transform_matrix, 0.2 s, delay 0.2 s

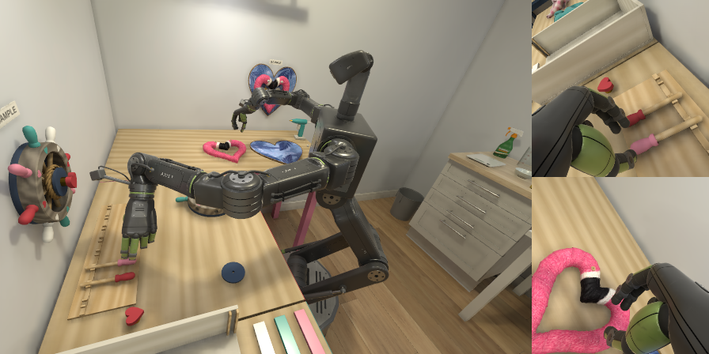R 471 -320 149, 0 0 -100, 87 -50 0, 28, tips 15 26 124, 23 69 125, 7 69 125, -10 41 66, -21 39 60. L 550 476 67, 16 10 -98, 50 -86 0, 28, tips 15 -25 125, 24 -68 126, 7 -68 125, -10 -40 66, -21 -39 60. Base. Camera 198 861 609, 6 -85 -52, -98 -16 15
right matrix: 0.500 0.866 -0.004 0.471 0.866 -0.500 -0.001 -0.320 -0.003 -0.003 -1.000 0.149; gripper: 0.028; thumb: 0.015 0.026 0.124; index: 0.023 0.069 0.125; middle: 0.007 0.069 0.125; ring: -0.010 0.041 0.066; little: -0.021 0.039 0.060
left matrix: 0.849 0.505 0.156 0.550 0.496 -0.863 0.096 0.476 0.183 -0.004 -0.983 0.067; gripper: 0.028; thumb: 0.015 -0.025 0.125; index: 0.024 -0.068 0.126; middle: 0.007 -0.068 0.125; ring: -0.010 -0.040 0.066; little: -0.021 -0.039 0.060
base: 0.000 0.000 0.000

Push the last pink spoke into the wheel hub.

right matrix: 0.500 0.866 -0.005 0.472 0.866 -0.500 -0.001 -0.320 -0.003 -0.004 -1.000 0.148; thumb: 0.014 0.025 0.125; middle: 0.007 0.069 0.124; little: -0.022 0.039 0.059
left matrix: 0.859 0.489 0.150 0.556 0.482 -0.872 0.082 0.479 0.171 0.002 -0.985 0.047; index: 0.024 -0.069 0.126; middle: 0.006 -0.069 0.126
